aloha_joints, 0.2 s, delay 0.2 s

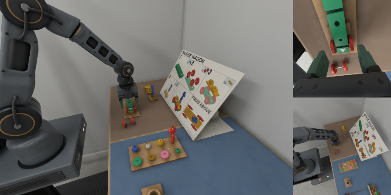R joints -21 20 118 0 42 114, 426 141 65, 0 0 -100, 100 -5 0, 66. Torso joints 437. Base. Camera 377 -439 441, 20 83 -52, 96 -28 -7
[-0.368, 0.353, 2.065, -0.002, 0.725, 1.993, 0.70, 0.437, 0.000, 0.000, 0.000]

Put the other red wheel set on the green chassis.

[-0.218, 0.217, 2.201, 0.001, 0.726, 1.701, 0.78, 0.437, 0.000, 0.000, 0.000]
